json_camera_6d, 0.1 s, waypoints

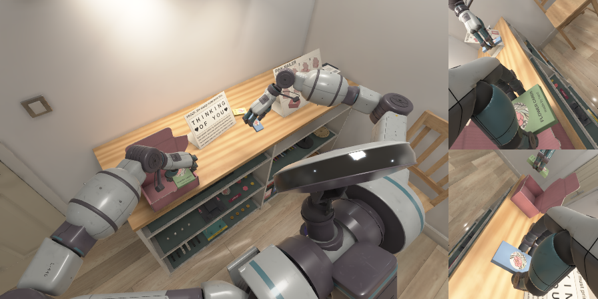R 155 -145 1182, -14 47 87, -83 43 -36, 38, tips 21 28 153, 30 87 154, 6 87 154. L -176 97 965, -14 46 88, -82 44 -37, 73, tips 20 -10 153, 30 -104 155, 6 -105 155. Base. Camera 1839, -1 -66 -75
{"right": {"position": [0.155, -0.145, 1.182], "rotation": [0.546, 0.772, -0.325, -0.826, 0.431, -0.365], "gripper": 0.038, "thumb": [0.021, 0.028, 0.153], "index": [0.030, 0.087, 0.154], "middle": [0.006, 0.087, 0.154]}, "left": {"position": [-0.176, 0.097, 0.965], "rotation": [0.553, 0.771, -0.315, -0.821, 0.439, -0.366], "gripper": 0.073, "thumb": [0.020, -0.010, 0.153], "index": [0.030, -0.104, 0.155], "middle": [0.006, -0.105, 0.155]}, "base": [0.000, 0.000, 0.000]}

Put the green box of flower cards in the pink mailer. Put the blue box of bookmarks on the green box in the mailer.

{"right": {"position": [0.156, -0.144, 1.183], "rotation": [0.546, 0.769, -0.331, -0.826, 0.429, -0.367], "gripper": 0.024, "thumb": [0.024, 0.055, 0.146], "index": [0.029, 0.069, 0.149], "middle": [0.006, 0.079, 0.151]}, "left": {"position": [-0.176, 0.096, 0.966], "rotation": [0.553, 0.771, -0.316, -0.821, 0.438, -0.367], "gripper": 0.059, "thumb": [0.021, -0.034, 0.151], "index": [0.030, -0.090, 0.154], "middle": [0.006, -0.096, 0.153]}, "base": [-0.024, 0.039, 0.030]}
